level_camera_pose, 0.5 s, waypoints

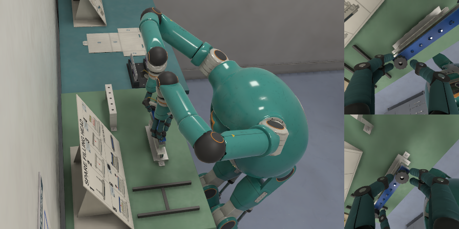R 19 1061 1276, 0 100 0, 66 0 75, 33, tips 0 -26 146, 12 25 147, -12 25 146. L 55 1061 1126, 0 100 0, 50 0 87, 34, tips 0 26 145, 12 -25 147, -12 -25 147. Base. Camera 1202, 6 65 76, 100 -8 0
R505765569500600500566500575033t500500500i500500500m500500500 L514765532500600500550500587034t500500500i500500500m500500500 B500500500

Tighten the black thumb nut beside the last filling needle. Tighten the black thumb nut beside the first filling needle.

R505765569501600500465500594033m500499500 L513765531500600500447500585034
